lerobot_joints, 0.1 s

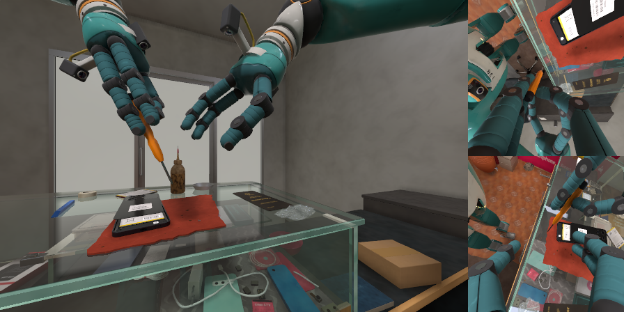R joints 117 79 -92 115 137 -53 29, 398 -85 147, 4 62 -79, 93 26 25, 83, tips 0 -50 146, 12 50 147, -12 50 147. L joints 107 43 -66 78 -53 90 39, 433 -13 165, -25 -40 -88, 90 -44 -6, 5, tips 0 -7 134, 12 -27 157, -12 -33 158. Torso joints 484. Base. Head -22 0. Camera 192 -34 113, 92 -38 0, -38 -92 0
{"right_j1.pos": 117.5, "right_j2.pos": 78.5, "right_j3.pos": -91.8, "right_j4.pos": 114.9, "right_j5.pos": 136.8, "right_j6.pos": -53.4, "right_j7.pos": 29.0, "right_grip.pos": 66, "right_thumb_x.pos": 0.0, "right_thumb_y.pos": -50.0, "right_thumb_z.pos": 146.2, "right_index_x.pos": 11.5, "right_index_y.pos": 49.7, "right_index_z.pos": 146.7, "right_middle_x.pos": -11.5, "right_middle_y.pos": 49.8, "right_middle_z.pos": 146.7, "left_j1.pos": 106.9, "left_j2.pos": 42.9, "left_j3.pos": -66.1, "left_j4.pos": 78.0, "left_j5.pos": -52.8, "left_j6.pos": 90.2, "left_j7.pos": 38.9, "left_grip.pos": 4, "left_thumb_x.pos": 0.0, "left_thumb_y.pos": -7.2, "left_thumb_z.pos": 134.5, "left_index_x.pos": 11.5, "left_index_y.pos": -27.0, "left_index_z.pos": 157.4, "left_middle_x.pos": -11.5, "left_middle_y.pos": -32.7, "left_middle_z.pos": 157.9, "t1.pos": 484.2, "forward.pos": 0.0, "left.pos": 0.0, "turn_left.pos": 0.0, "pan.pos": -22.4, "tilt.pos": 0.0}

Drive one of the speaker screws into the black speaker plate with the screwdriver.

{"right_j1.pos": 117.8, "right_j2.pos": 76.9, "right_j3.pos": -91.1, "right_j4.pos": 118.1, "right_j5.pos": 127.6, "right_j6.pos": -52.9, "right_j7.pos": 22.1, "right_grip.pos": 67, "right_thumb_x.pos": 0.0, "right_thumb_y.pos": -52.0, "right_thumb_z.pos": 145.2, "right_index_x.pos": 11.5, "right_index_y.pos": 50.1, "right_index_z.pos": 147.1, "right_middle_x.pos": -11.5, "right_middle_y.pos": 50.0, "right_middle_z.pos": 147.2, "left_j1.pos": 111.2, "left_j2.pos": 39.2, "left_j3.pos": -69.0, "left_j4.pos": 74.8, "left_j5.pos": -59.4, "left_j6.pos": 97.2, "left_j7.pos": 28.8, "left_grip.pos": 0, "left_thumb_x.pos": 0.0, "left_thumb_y.pos": -13.5, "left_thumb_z.pos": 129.5, "left_index_x.pos": 11.5, "left_index_y.pos": -15.8, "left_index_z.pos": 156.2, "left_middle_x.pos": -11.5, "left_middle_y.pos": -32.4, "left_middle_z.pos": 157.9, "t1.pos": 484.2, "forward.pos": 0.0, "left.pos": 0.0, "turn_left.pos": 0.0, "pan.pos": -22.4, "tilt.pos": 0.0}
